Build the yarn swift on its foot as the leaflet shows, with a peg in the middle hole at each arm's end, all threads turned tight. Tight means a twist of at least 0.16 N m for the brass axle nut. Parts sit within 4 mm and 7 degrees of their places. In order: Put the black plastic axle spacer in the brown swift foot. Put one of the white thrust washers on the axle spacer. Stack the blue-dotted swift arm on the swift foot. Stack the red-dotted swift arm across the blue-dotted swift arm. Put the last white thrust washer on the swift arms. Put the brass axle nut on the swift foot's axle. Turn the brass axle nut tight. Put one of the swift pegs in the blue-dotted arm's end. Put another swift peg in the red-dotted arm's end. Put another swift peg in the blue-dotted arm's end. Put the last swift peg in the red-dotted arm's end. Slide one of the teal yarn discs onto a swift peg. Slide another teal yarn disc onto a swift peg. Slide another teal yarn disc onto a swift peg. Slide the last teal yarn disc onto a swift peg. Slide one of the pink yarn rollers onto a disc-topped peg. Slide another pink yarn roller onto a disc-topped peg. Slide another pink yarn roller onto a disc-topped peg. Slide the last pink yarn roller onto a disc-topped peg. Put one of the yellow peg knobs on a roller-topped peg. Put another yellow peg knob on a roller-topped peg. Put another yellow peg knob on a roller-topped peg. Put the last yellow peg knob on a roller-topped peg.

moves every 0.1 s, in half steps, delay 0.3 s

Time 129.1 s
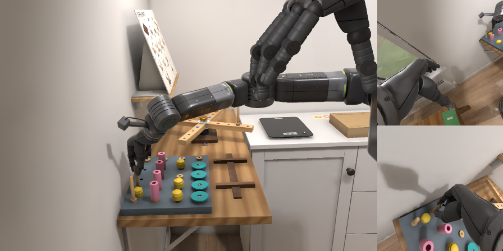C520 R452610461486598490442500581002t515535624i516559625m506543574r490540566l479539560e545559482 L531523338500600500600500493096t515512623i521394624m504394625r487393622l472396602e615506295

Rt501506498i501495498m500500499r500500498l500500498
R501490502t501510496i502491496m500500497r500500497
R501476502t501511497i502490497l501500497
R503460500m500500497r500500497l501501497
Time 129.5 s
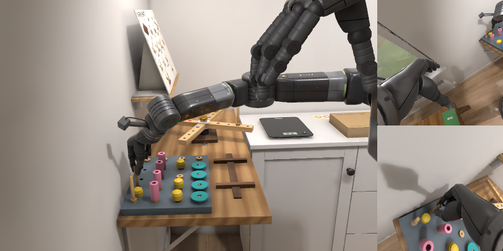C520 R452610461485598490442500581000t515536625i516558626m506543574r490540566l479539560e545559482 L532523338500600500600500493096t515512623i521394624m504394625r487393622l472396602e615506295

R504456502i501490497m500500497r500500497
R507446505m500500497r500500497l500500498
R512432505i501490496m500500497r500500497l500500498
R530418517
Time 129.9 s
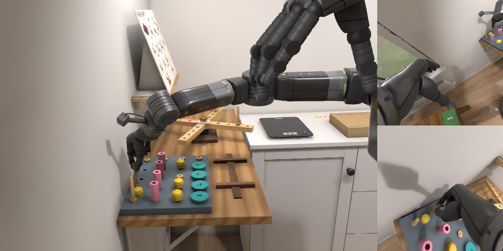C520 R452606461485598490442500581000t516537624i517557625m506543571r490540563l479539557e545557482 L531523338500600500600500493096t515512623i521394624m504394625r487393622l472396602e615506295

R554414533500498500500m500500497r500501497l500501498
R574424556
R585442575500498500500
R584462589500498500500m500501497r500501498l500501498
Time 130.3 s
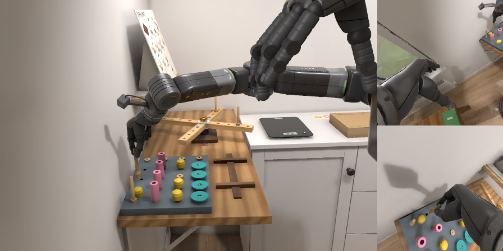C520 R454594461485598490442499581000t515537624i517556625m506544567r490540560l479540554e546550485 L531523338500600500600500493096t515512623i521394624m504394625r487393622l472396602e615506295

R582476596502496499500
R577482603502496499500
R572488607502496499500r499501499
R566490609500496500500
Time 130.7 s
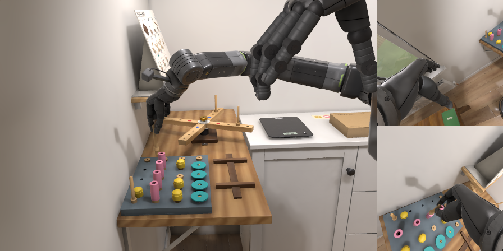C520 R469582474485598490440499580000t515537624i517556625m506544565r490541558l478541552e555544507 L532523338500600500600500492096t515512623i521394624m504394625r487393622l472396602e615506295

R562494613500496500500
R555496614501496502500
R547500617
R539504619
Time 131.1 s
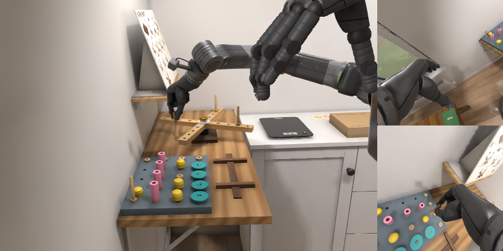C520 R483580495485598491438498579000t515537624i517556625m506545563r490542556l478541551e569544527 L532523338500600500600500493096t515512623i521394624m504394625r487393622l472396602e615506295

R530508622502498499500
R512518613
R491532594500498500500
R480540567501498502500
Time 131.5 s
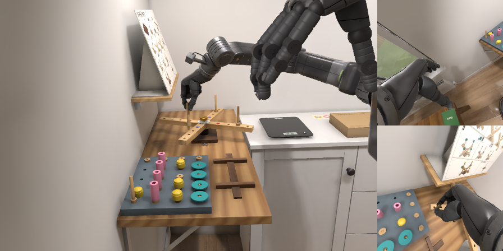C520 R494580521484598491437497577000t515537624i517556625m506545563r490542556l478541551e589548542 L532523338500600500600500493096t515512623i521394624m504394625r487393622l472396602e615506295

R482542534501498502500e501508502
R489530509
R496514498
hold
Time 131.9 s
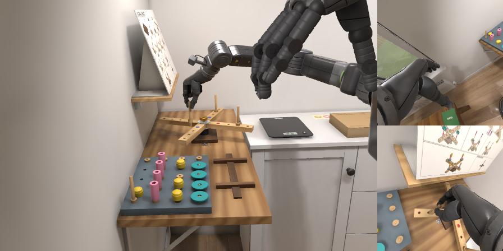C520 R492586538485598491435497576000t515537624i517556625m506545563r490542556l478541551e592551544 L532522339500600500600500493096t515512623i521394624m504394625r487393622l472396602e615506295

R502498499
hold
hold
R500498500
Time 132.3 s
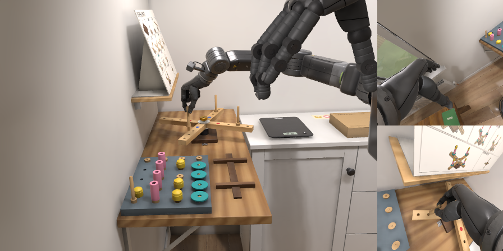C520 R491590539484598492435496576000t515537624i517556625m506545563r490542556l478541551e592551544 L532523339500600500600500493096t515512623i521394624m504394625r487393622l472396602e615506295

R500500500
R499502498497500500500
R499506498
R499510498497500500500
R500516500
R500518500
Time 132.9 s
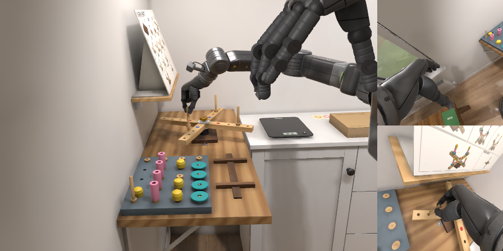C520 R491590538484598490435497576000t515537624i517556625m506545563r490542556l478541551e592552544 L532523338500600500600500493096t515512623i521394624m504394625r487393622l472396602e615506295

R500520500
R502520499
R502516499
R502508499
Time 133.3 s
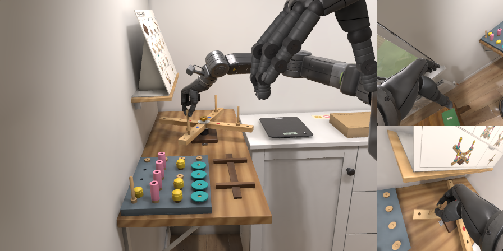C520 R491594538484598490435498576000t515537624i517556625m506545563r490542556l478541551e592553544 L532522339500600500600500493096t515512623i521394624m504394625r487393622l472396602e615506295

hold
hold
hold
hold
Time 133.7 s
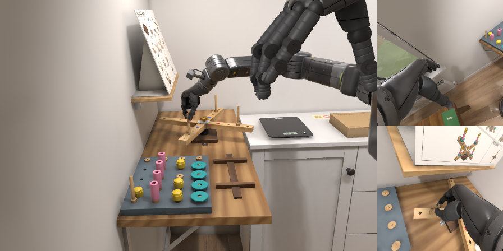C520 R491596538484598490435498576000t515537624i517556625m506545563r490542556l478541551e592554544 L532522339500600500600500493096t515512623i521394624m504394625r487393622l472396602e615506295

hold
R499498498
R497498497
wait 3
R502502499
R506506498
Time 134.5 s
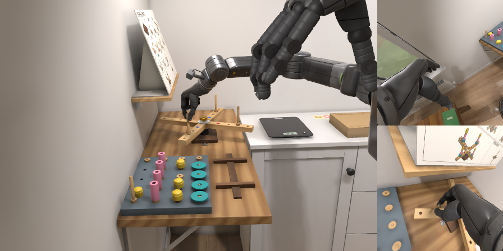C520 R491596538484598490435498576000t515537624i517556625m506545563r490542556l478541551e592554544 L532523338500600500600500493096t515512623i521394624m504394625r487393622l472396602e615506295

R525506492
R547502484500502500500
R564500482
R574498485500504500500
R576498493
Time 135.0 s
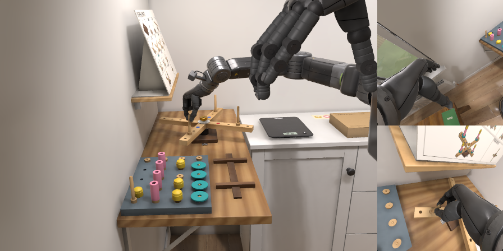C520 R495598537484598490436498576000t515537624i517556625m506545563r490542556l478541551e595554545 L532523339500600500600500493096t515512623i521394624m504394625r487393622l472396602e615506295

R577498498500504500500
R575498507
R574500513499504498500
R572500523
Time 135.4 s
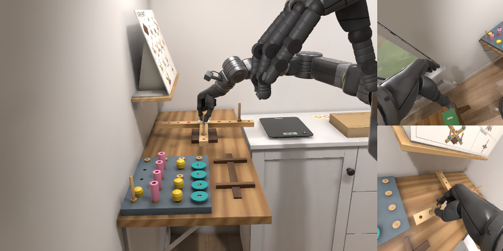C520 R510598535483598491437497578000t515537624i517556625m506545563r490542556l478541551e607555549 L532522338500600500600500493096t515512623i521394624m504394625r487393622l472396602e615506295

R569500528499502498500
R565498536500502500500
R562498542502504499500
R557498549
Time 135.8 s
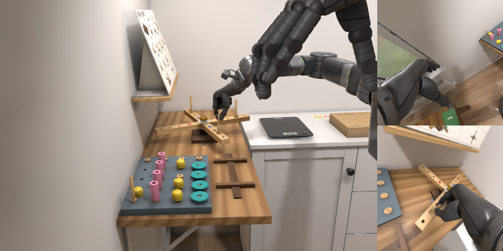C520 R524598539483598490439497579000t515537624i517556625m506545563r490542556l478541551e622557552 L532522339500600500600500493096t515512623i521394624m504394625r487393622l472396602e615506295

R551500551499504498500
R541500549
R530498545500502500500
R520498536e527508498
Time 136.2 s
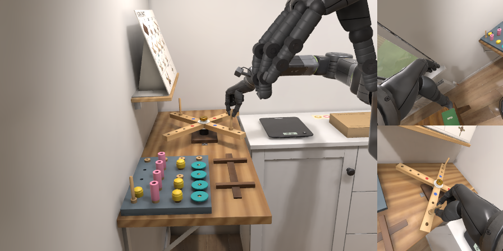C520 R534598547484598491441497580000t515537624i517556625m506545563r490542556l478541551e632558552 L532522339500600500600500493096t515512623i521394624m504394625r487393622l472396602e615506295

R511498525e514508498
R505498512e507508499
hold
hold
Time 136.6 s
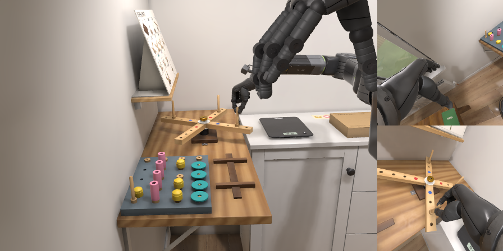C520 R541598555483598491442497581000t515537624i517556625m506545563r490542556l478541551e641559550 L532522339500600500600500493096t515512623i521394624m504394625r487393622l472396602e615506295

hold
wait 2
R496500498t501511496i501491497r500501500
R496502498
hold
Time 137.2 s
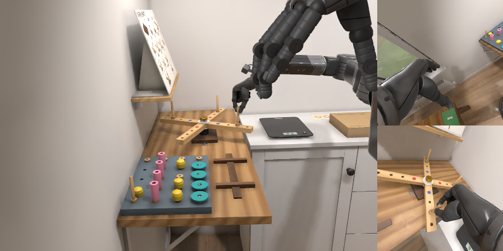C520 R541598556483598491442497581000t515537624i517556625m506545563r490542556l478541551e642560550 L532522339500600500600500493096t515512623i521394624m504394625r487393622l472396602e615506295

hold
hold
R499498498t501505498i501495498
R499496498t500500501i500499500
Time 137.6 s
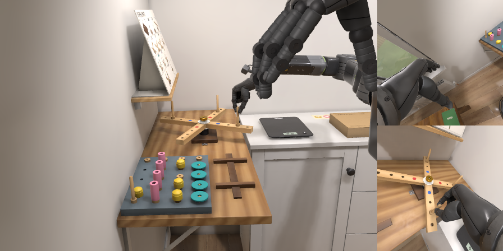C520 R541598556483598491442497581000t515537624i516557625m506545563r490543556l478541551e642559550 L532522339500600500600500493096t515512623i521394624m504394625r487393622l472396602e615506295

Rt500499500i500501500
R497494500t500499500i500502500
Rt500498499i500502499
R497490500t500497500i499503500
R499470498
R494450492t500498500i499502500m500500502r500500503l501498502
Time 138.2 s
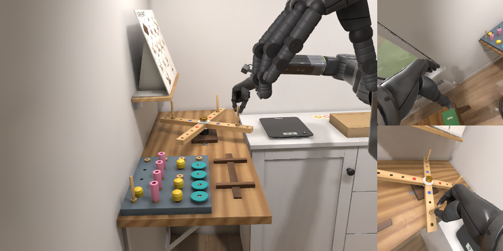C520 R541597556483598491442497581002t515535624i516559625m506545563r490543556l478541551e641559550 L532522339500600500600500493096t515512623i521394624m504394625r487393622l472396602e615506295

R470452465t500498500i500502500m500499507r500499504l501498505
R445470432m500499505r500496505l500499504
R426488410500498497500m500498505r500498505l500499503
R421498404499496498500m500499504r500501504l500500502
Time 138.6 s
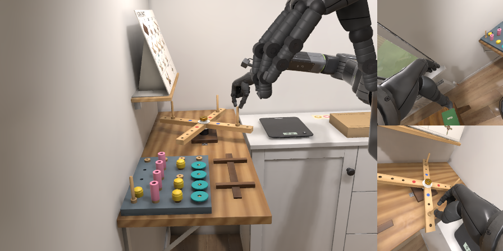C520 R540591556483598491442497581006t515532624i515562625m506544564r490543558l479540552e641559550 L532522339500600500600500493096t515512623i521394624m504394625r487393622l472396602e615506295

R423504403500496500500r500501503
R424504404500496500500r500500502l501500502e394480490
R423504403500496500500m500500502
R422504406500496500500m500501502r500499501l500500502
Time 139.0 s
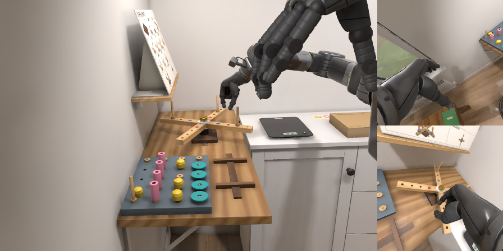C520 R525589536484598491440498580007t515531624i516563625m507542571r490541564l478539557e619556551 L532522339500600500600500493096t515512623i521394624m504394625r487393622l472396602e615506295

R424508404500494500500r500500501l500500502
R424506404r500500501
R424506404499494498500m500501501
R425506406
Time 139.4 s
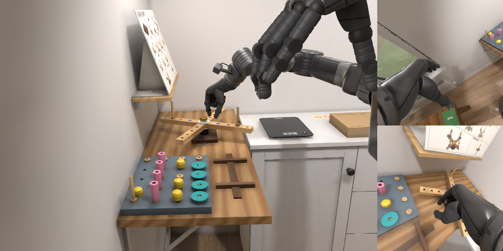C520 R510590518485598490438498578007t515531624i516563625m507543573r490540565l478539559e598552547 L532522338500600500600500493096t515512623i521394624m504394625r487393622l472396602e615506295

R425508406500494500500e410488440
R424508404500494500500
R425508406500494500500
R427510408500496500500
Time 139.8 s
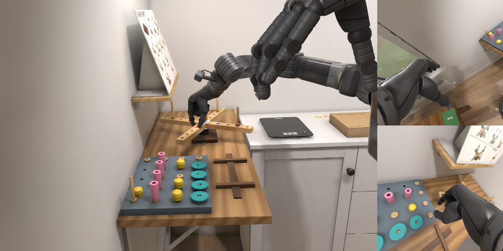C520 R497592501486598489436499577007t515531624i516563625m507544574r490540566l478539560e583552539 L532523338500600500600500493096t515512623i521394624m504394625r487393622l472396602e615506295

R427508408498496501500
R425508406498496501500
R427508408500494500500
R425510406
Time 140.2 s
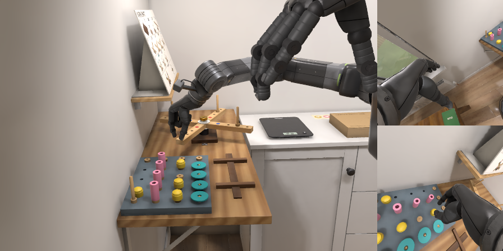C520 R480594480487599489433500574007t515531624i516563625m507544574r490540566l478539560e562550520 L532523338500600500600500493096t515512623i521394624m504394625r487393622l472396602e615505295

R427510408500496503500
R428512409500496503500
R436514418
R443516430500498500500
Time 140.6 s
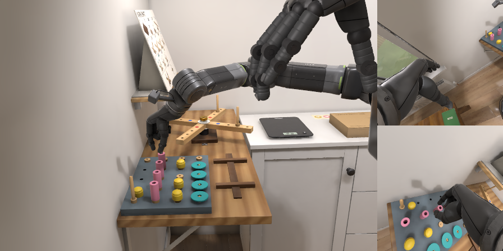C520 R466596463488599488431500572007t515531624i516563625m507544574r490540566l478539560e553551505 L531523338500600500600500493096t515512623i521394624m504394625r487393622l472396602e615505295

R460518450
R475516471
R489512491
R497504500
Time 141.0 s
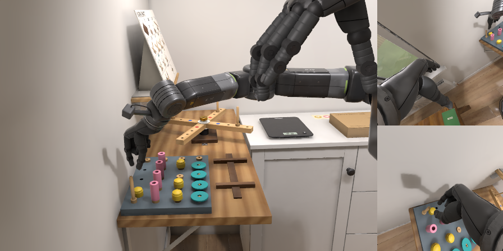C520 R453600446489599488429501570007t515531624i516563625m507544574r490540566l478539560e545554476 L531523338500600500600500493096t515512623i521394624m504394625r487393622l472396602e615505295

hold
hold
hold
hold
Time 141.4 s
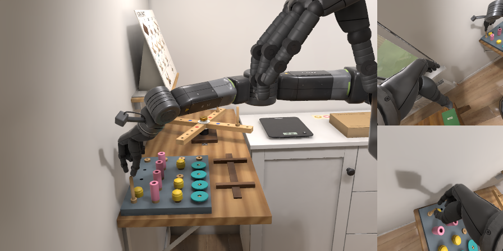C520 R451602444488599488429500570007t515531624i516563625m507544574r490540566l478539560e545555472 L532523338500600500600500493096t515512623i521394624m504394625r487393622l472396602e615505295

hold
R504496505
R505496506
hold
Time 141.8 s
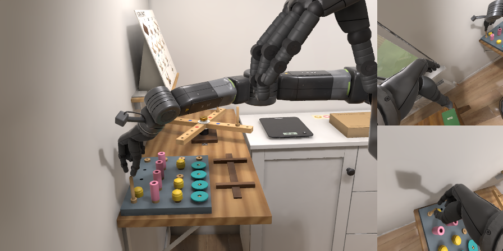C520 R451602444488599488429500570007t515531624i516563625m507544574r490540566l478539560e545555472 L531523338500600500600500493096t515512623i521394624m504394625r487393622l472396602e615505295

hold
hold
R504516499
R504534499
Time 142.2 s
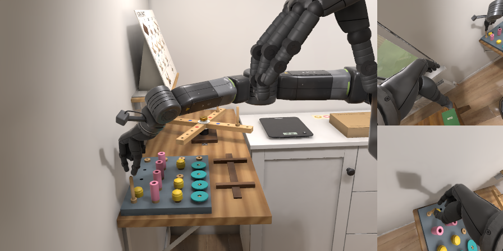C520 R452602445488599488429500571007t515531624i516563625m507544574r490540566l478539560e545555473 L532523338500600500600500493096t515512623i521394624m504394625r487393622l472396602e615505295

R503544500
R501534502t500501500i500498500
R503520500498498501500t500504500i500496500
R504508502i500496500
R503500503i500495500
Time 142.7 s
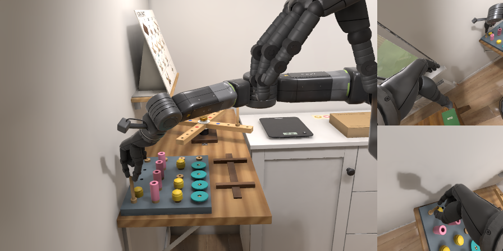C520 R452607445488599488429500571007t515531624i516563625m507544574r490540566l478539560e545557473 L532523338500600500600500493096t515512623i521394624m504394625r487393622l472396602e615505295

Rt500503500i501495500
Rt500503500i501495500
Rt500501500i500498500
Rt501505499i501495498m500500499r500500499l500500499
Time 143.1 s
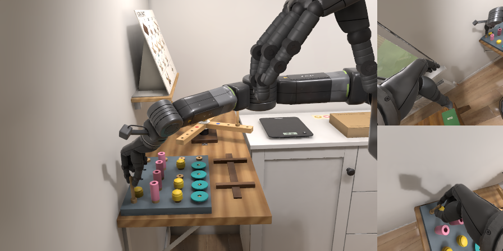C520 R452610445488598488428500570001t515535624i516558626m507544574r490540566l478539560e545559474 L532523338500600500600500493096t515512623i521394624m504394625r487393622l472396602e615505295

R501490502t501509497i502491496m500500497r500500497l501500497
R503476503t501511496i502490496
R503462503t501512496i502489496m500500497r500500497l501501497
R503458503i501489496m500500497r500500497l501501497
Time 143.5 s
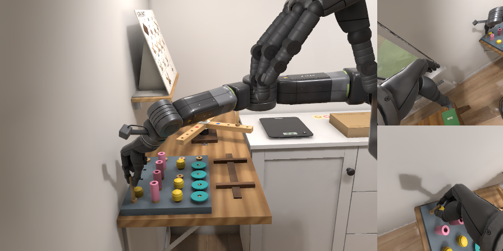C520 R452610445488598487428500570000t515535624i516556626m507544574r490540566l478539559e545559474 L532523338500600500600500493096t515512623i521394624m504394625r487393622l472396602e615505295

R505452503500502500500t501510497m500500497
R510442505m500500497r500500497l500500498
R524428519500504500500
R542420537500504500500m500500497r500501497l500500498
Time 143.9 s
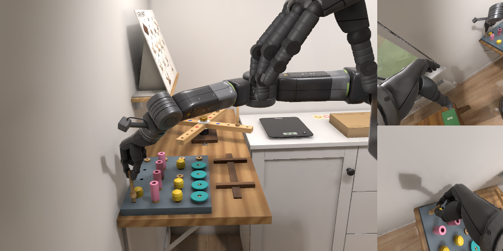C520 R452605445488598487428500570000t515537624i517556625m507544570r490540562l479540556e545556475 L531523338500600500600500493096t515512623i521394624m504394625r487393622l472396602e615505295

R561424559500506500500
R569438575500506500500t502511497m500500497r500501498l500501498
R573452585500506500500
R571462589500506500500m500501497r500501498
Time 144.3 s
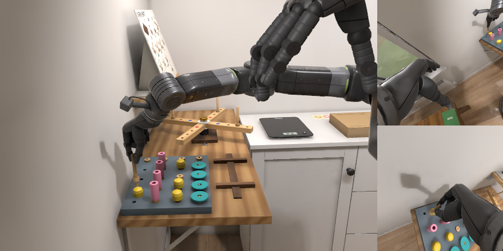C520 R456592448487598488430500572000t515536624i516556625m507544567r490540559l479540553e546549481 L531523338500600500600500493096t515512623i521394624m504394625r487393622l472396602e615505295

R568470595502508499500
R563474599502508499500
R561478603500510500500
R557482607500510500500
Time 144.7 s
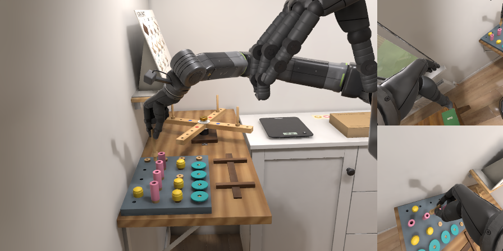C520 R471581465486598489434499575000t515536624i516556625m507545563r490542557l478541551e555543507 L532523338500600500600500493096t515512623i521394624m504394625r487393622l472396602e615505295

R552484608500508500500
R546486610502508499500
R542490611500508500500
R535494612500510500500
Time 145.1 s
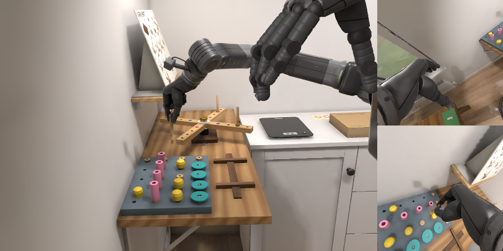C520 R482577486485598490439498579000t515536624i516556625m507545563r490542556l478541551e566542523 L532523338500600500600500493096t515512623i521394624m504394625r487393622l472396602e615505295

R529496614500508500500
R522500615502508499500
R513508617503508500500
R503520615501508502500
